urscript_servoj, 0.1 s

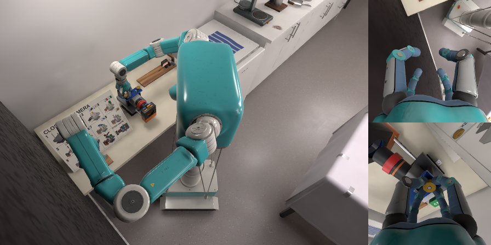R joints 38 41 -44 98 57 -96 93, 436 -247 983, -2 0 -100, 72 -69 -1, 18, tips 0 -15 122, 14 0 123, 0 16 123, -17 0 123. L joints 75 68 -52 104 -82 104 -54, 442 300 1261, 0 0 -100, -29 -96 0, 53, tips 0 33 123, 33 0 123, 0 -33 123, -33 0 123. Torso joints 640. Base. Camera 136 676 2064, -4 -56 -83, -100 1 4
servoj([0.6666, 0.7148, -0.7735, 1.7030, 0.9869, -1.6803, 1.6157]) # right
rq_move(219) # right
set_thumb([0.000, -0.015, 0.122]) # right
set_index([0.014, 0.000, 0.123]) # right
set_middle([0.000, 0.016, 0.123]) # right
set_ring([-0.017, 0.000, 0.123]) # right
servoj([1.3050, 1.1838, -0.9086, 1.8171, -1.4337, 1.8170, -0.9368]) # left
rq_move(148) # left
set_thumb([0.000, 0.033, 0.123]) # left
set_index([0.033, 0.000, 0.123]) # left
set_middle([0.000, -0.033, 0.123]) # left
set_ring([-0.033, 0.000, 0.123]) # left
set_torso([0.640])
set_base([0.000, 0.000, 0.0000])

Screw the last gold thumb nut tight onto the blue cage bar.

servoj([0.6444, 0.6975, -0.7402, 1.7125, 0.9550, -1.7035, 1.7953]) # right
rq_move(249) # right
set_thumb([0.000, 0.010, 0.105]) # right
set_index([-0.020, 0.000, 0.093]) # right
set_middle([-0.001, -0.020, 0.093]) # right
set_ring([0.020, 0.000, 0.093]) # right
servoj([1.3045, 1.1846, -0.9083, 1.8186, -1.4334, 1.8168, -0.9361]) # left
set_index([0.032, 0.000, 0.123]) # left
